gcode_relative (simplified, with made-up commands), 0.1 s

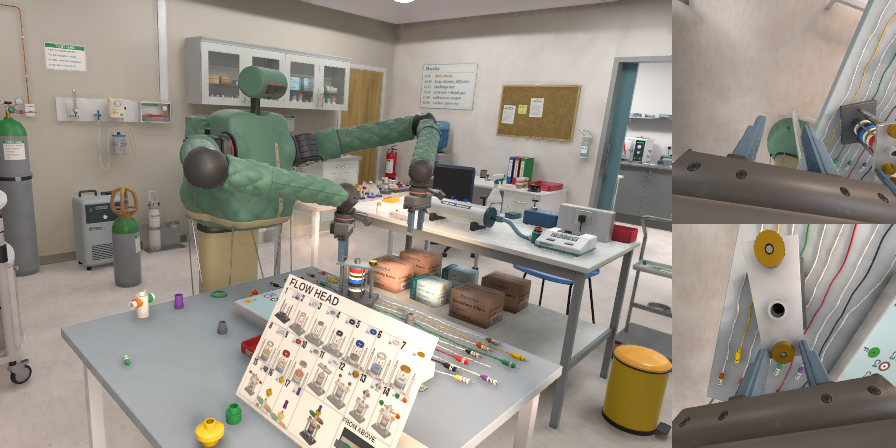R 607 -5 149, 0 0 -100, 57 -82 0, 40. L 688 280 227, 0 0 -100, 5 -100 0, 48. Base. Camera 1728 -1133 642, -70 68 -23, 69 72 5

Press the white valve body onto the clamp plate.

T1 G91 G1 X0.1 Y-0.2 Z3.9
